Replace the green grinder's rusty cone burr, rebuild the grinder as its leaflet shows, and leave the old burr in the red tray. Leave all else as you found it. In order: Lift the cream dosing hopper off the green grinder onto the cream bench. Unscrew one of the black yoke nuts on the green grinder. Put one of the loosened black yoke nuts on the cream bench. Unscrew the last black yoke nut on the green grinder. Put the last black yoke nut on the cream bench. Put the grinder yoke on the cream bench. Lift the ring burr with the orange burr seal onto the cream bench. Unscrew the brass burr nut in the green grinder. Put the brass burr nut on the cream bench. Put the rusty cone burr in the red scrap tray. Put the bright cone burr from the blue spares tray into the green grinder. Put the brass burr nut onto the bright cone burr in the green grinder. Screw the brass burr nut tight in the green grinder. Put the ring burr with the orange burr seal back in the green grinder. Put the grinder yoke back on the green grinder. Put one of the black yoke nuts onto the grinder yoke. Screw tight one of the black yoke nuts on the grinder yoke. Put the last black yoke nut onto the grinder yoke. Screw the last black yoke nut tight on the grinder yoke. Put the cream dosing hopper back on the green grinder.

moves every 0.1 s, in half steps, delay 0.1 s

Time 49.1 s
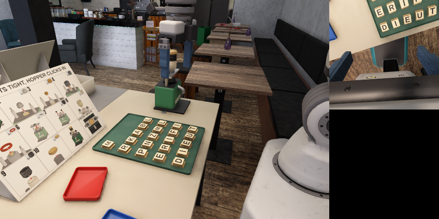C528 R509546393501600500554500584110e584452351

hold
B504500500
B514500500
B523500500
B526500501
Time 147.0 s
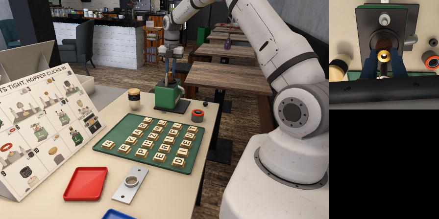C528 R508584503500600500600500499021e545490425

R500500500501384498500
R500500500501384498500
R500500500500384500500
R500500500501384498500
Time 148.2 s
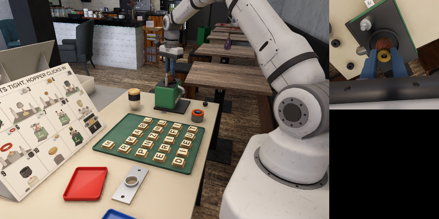C528 R508584503500600500413500550021e545490425

R500500500500386500500
R500500500500390500500
R500500500500428500500
R500500500502474501500
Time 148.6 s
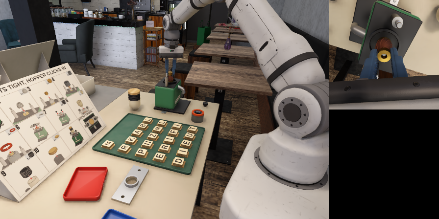C528 R508584503500600499402500478021e545490425

hold
R500500500500500500500
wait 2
R500500500500500500515
R500500500500500500507
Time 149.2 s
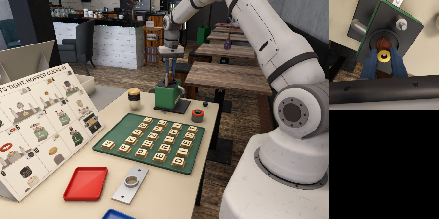C528 R508584503500600500403500477021e545490425

hold
hold
hold
hold
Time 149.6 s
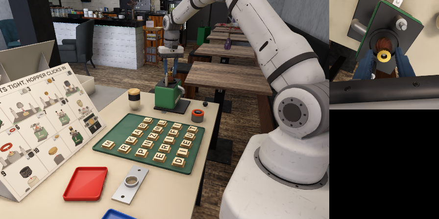C528 R508584503500600500403500477036e545490425

hold
hold
R500500500500506500500
R500500500500544500500
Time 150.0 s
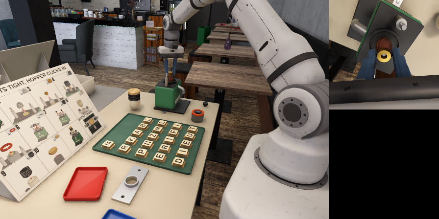C528 R508584503500600500402500478028e545490425

R500498500500588500500
R500498500500610500500
R500500500500614500500
R500500500500616500500
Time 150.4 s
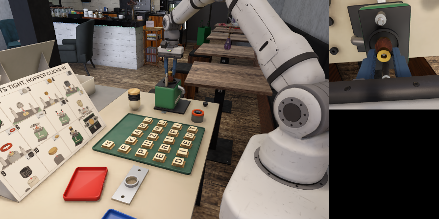C528 R508584503500600500414500551028e545490425

R500500500500616500500
R501498498500616500500
R503500499500614500500
R502500501499614502500
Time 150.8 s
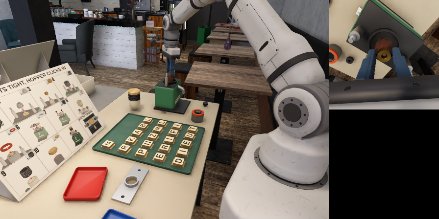C528 R508584503500600500484500599028e545490425

R500500500499616502500
R500500500500616500500
R500500500500616500500
R500500500500616500500
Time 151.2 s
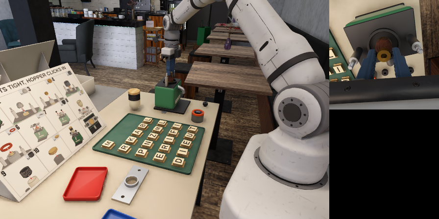C528 R508584503500600500566500575028e545490425

R500498500500614500500
R500498500499614502500
R500500500499616502500
R500500500500616500500
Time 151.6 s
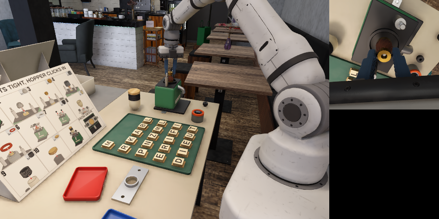C528 R508584503500600500600500498028e545490425

R500500500500616500500
R500498500500616500500
R503500499500614500500
R501500498502614501500
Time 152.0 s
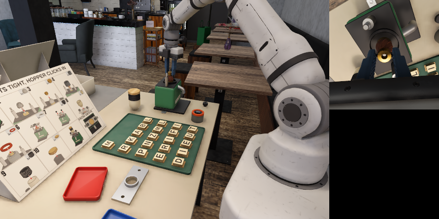C528 R508584503501600500563500422028e545490425

R500500500502616501500
R500498500499616502500
R500500500499616502500
R500500500500616500500
